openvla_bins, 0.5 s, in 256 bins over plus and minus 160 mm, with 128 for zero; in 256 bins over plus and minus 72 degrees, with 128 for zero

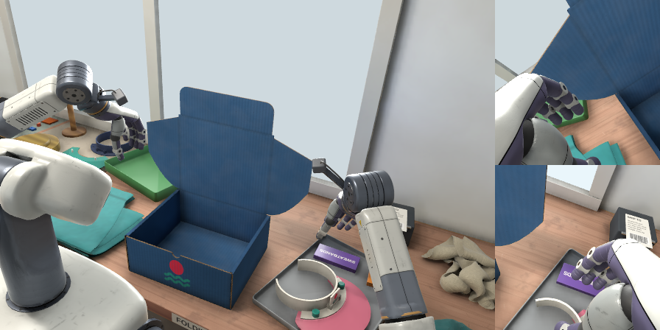R 181 142 906, -39 73 57, 48 -36 80, 53, tips 15 13 124, 21 79 125, 4 82 125, -12 83 122, -27 81 110. L -294 -39 985, 4 89 45, -44 42 -79, 53, tips 15 -12 124, 21 -79 125, 4 -82 125, -12 -82 122, -27 -81 110. Camera 739, 6 -87 -48

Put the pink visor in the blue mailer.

137 124 119 145 113 185 88 128 133 128 128 124 128 128 123 128 128 121 128 128 123 128 162 61 129 122 134 114 68 128 122 128 128 135 128 128 137 128 128 137 128 128 137 128
